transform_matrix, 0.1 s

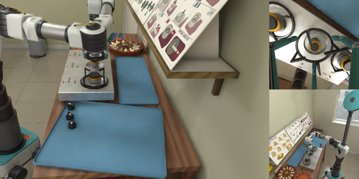R 415 -383 144, 0 0 -100, -81 -58 0, 118, tips 0 -65 199, 58 34 199, -56 33 200. Base. Camera -569 -1094 665, 78 35 -53, 45 -89 8
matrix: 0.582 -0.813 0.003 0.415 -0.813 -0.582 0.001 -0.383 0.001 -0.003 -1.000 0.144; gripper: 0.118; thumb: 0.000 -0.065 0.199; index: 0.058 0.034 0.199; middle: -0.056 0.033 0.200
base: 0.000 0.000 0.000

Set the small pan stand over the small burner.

matrix: 0.586 -0.810 0.001 0.405 -0.810 -0.586 0.002 -0.381 -0.001 -0.002 -1.000 0.114; gripper: 0.103; thumb: 0.001 -0.038 0.198; index: 0.023 0.012 0.196; middle: -0.023 0.013 0.197
